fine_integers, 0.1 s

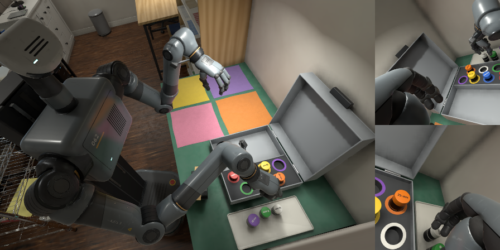R 647 -77 878, 0 -6 -100, 97 -24 1, 41, tips 16 18 123, 26 76 125, 6 75 124, -13 40 67. L 462 257 1059, 16 -7 -98, -89 41 -17, 48, tips 16 -15 123, 26 -79 125, 6 -80 125, -15 -79 121. Base. Camera 495 -308 1599, -18 57 -80, 98 13 -13
64746,-7689,87786,24343,19066,-643,4080,1632,1809,12322,2617,7596,12501,560,7482,12398,-1311,4037,6675,46157,25666,105864,-16347,25620,-2241,4799,1626,-1484,12344,2647,-7913,12496,560,-7953,12493,-1549,-7936,12106,0,0,0

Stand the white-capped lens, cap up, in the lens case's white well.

67396,-9631,87767,25707,17542,-222,4069,1645,1735,12324,2615,7547,12523,560,7487,12390,-1325,3982,6623,46149,25675,105866,-16346,25626,-2245,4839,1634,-1457,12344,2624,-7861,12499,560,-7892,12489,-1526,-7882,12111,0,1,1
